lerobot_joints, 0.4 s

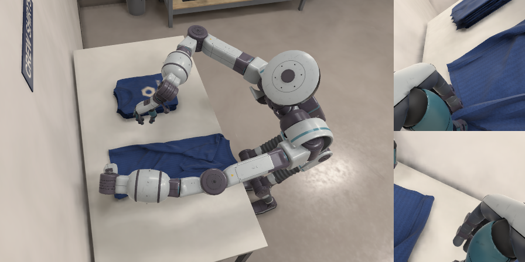R joints 133 54 -92 113 -120 83 -104, 775 -225 138, -1 0 -100, 96 -26 -1, 25, tips 21 35 153, 30 81 155, 6 81 155. L joints 118 9 -66 29 101 -80 -70, 991 31 37, 0 -1 -100, -8 100 -1, 0, tips 23 -51 151, 29 -71 154, 6 -71 153. Torso joints 291. Base. Camera 885 800 1509, -21 -53 -82, -96 29 6
{"right_j1.pos": 133.3, "right_j2.pos": 53.8, "right_j3.pos": -91.7, "right_j4.pos": 113.3, "right_j5.pos": -119.6, "right_j6.pos": 83.2, "right_j7.pos": -103.8, "right_grip.pos": 21, "right_thumb_x.pos": 20.9, "right_thumb_y.pos": 35.4, "right_thumb_z.pos": 153.5, "right_index_x.pos": 29.8, "right_index_y.pos": 81.1, "right_index_z.pos": 154.9, "right_middle_x.pos": 6.0, "right_middle_y.pos": 81.2, "right_middle_z.pos": 154.7, "left_j1.pos": 117.5, "left_j2.pos": 8.7, "left_j3.pos": -66.0, "left_j4.pos": 28.7, "left_j5.pos": 101.1, "left_j6.pos": -79.6, "left_j7.pos": -70.3, "left_grip.pos": 0, "left_thumb_x.pos": 22.6, "left_thumb_y.pos": -51.5, "left_thumb_z.pos": 150.7, "left_index_x.pos": 29.4, "left_index_y.pos": -71.0, "left_index_z.pos": 153.7, "left_middle_x.pos": 6.3, "left_middle_y.pos": -71.0, "left_middle_z.pos": 153.3, "t1.pos": 291.2, "forward.pos": 0.0, "left.pos": 0.0, "turn_left.pos": 0.0}

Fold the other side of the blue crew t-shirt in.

{"right_j1.pos": 133.5, "right_j2.pos": 53.8, "right_j3.pos": -91.6, "right_j4.pos": 113.4, "right_j5.pos": -119.5, "right_j6.pos": 83.3, "right_j7.pos": -103.8, "right_grip.pos": 21, "right_thumb_x.pos": 21.0, "right_thumb_y.pos": 35.3, "right_thumb_z.pos": 153.5, "right_index_x.pos": 29.7, "right_index_y.pos": 80.5, "right_index_z.pos": 154.9, "right_middle_x.pos": 6.0, "right_middle_y.pos": 80.7, "right_middle_z.pos": 154.7, "left_j1.pos": 117.2, "left_j2.pos": 11.5, "left_j3.pos": -69.1, "left_j4.pos": 34.1, "left_j5.pos": 103.7, "left_j6.pos": -78.0, "left_j7.pos": -67.9, "left_grip.pos": 0, "left_thumb_x.pos": 23.7, "left_thumb_y.pos": -64.1, "left_thumb_z.pos": 146.0, "left_index_x.pos": 29.1, "left_index_y.pos": -59.8, "left_index_z.pos": 149.6, "left_middle_x.pos": 6.5, "left_middle_y.pos": -66.5, "left_middle_z.pos": 151.3, "t1.pos": 290.0, "forward.pos": 0.0, "left.pos": 0.0, "turn_left.pos": 0.0}
